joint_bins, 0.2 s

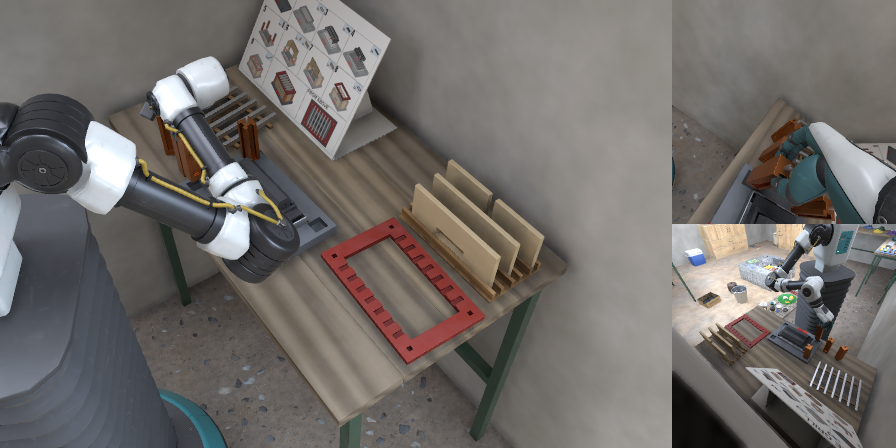R joints -7 47 131 50 -74 0, 389 -283 161, 0 0 -100, 86 51 0, 19, tips 15 28 124, 24 62 125, 7 62 125, -10 43 56, -22 42 51. Torso joints 405. Base. Camera -652 -466 1071, 65 -8 -76, -11 -99 0

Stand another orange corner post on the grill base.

128 127 127 127 128 127 13 128 128 128 128 128 128 128 128 128 128 128 128 128 128 128 128 128 128 128
